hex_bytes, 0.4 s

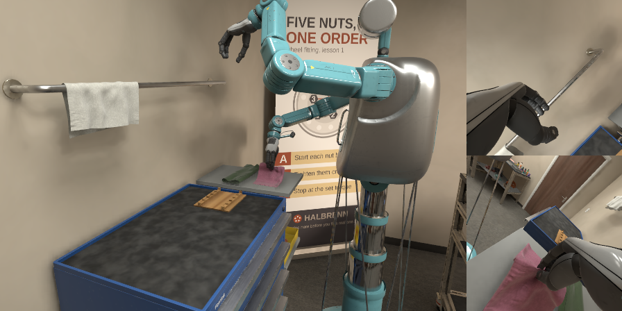R 182 412 1408, -2 100 -4, -40 -5 -91, 0, tips 15 44 122, 21 58 125, 4 55 124. L -3 -75 1141, -27 95 15, 84 31 -45, 36, tips 15 -21 124, 21 -72 125, 4 -73 125. Base. Camera 1439, 0 24 97, 100 1 0

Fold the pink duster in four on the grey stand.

8028027D7800800800FFF8008008008008008008008008008008008008008008009FC800800800800800800800800800800800800
